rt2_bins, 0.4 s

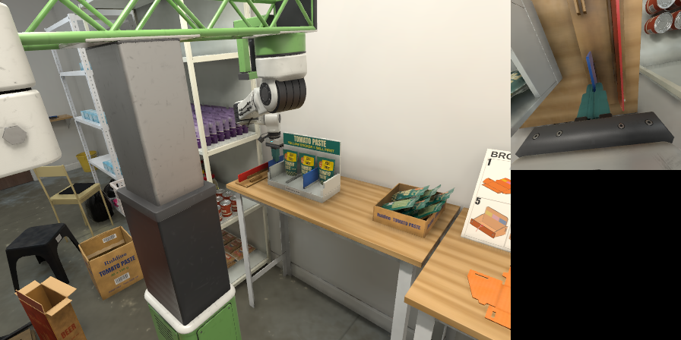R 781 428 73, 1 0 -100, 5 100 0, 4. Base. Camera -354 -544 631, 65 66 -38, 68 -73 -9

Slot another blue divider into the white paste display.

0 128 128 132 128 128 128 255 128 128 128
